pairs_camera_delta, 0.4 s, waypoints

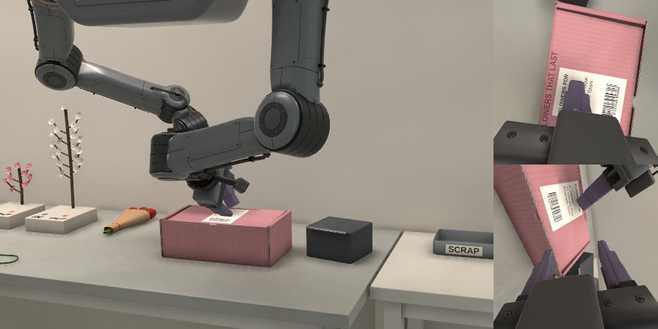R -42 73 1487, 34 37 86, 17 -93 33, 62. L -36 91 1629, 49 87 -5, -39 17 -91, 0. Base. Camera 486, -3 -99 -17

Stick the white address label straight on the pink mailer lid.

R: position x=+43 y=-15 z=-42 rotation rx=+0.0 ry=+0.0 rz=+0.0 grip=+32 | L: position x=-11 y=+17 z=-24 rotation rx=-0.1 ry=+0.0 rz=+0.0 | base forward=+0 left=+0 turn_left=+0.0
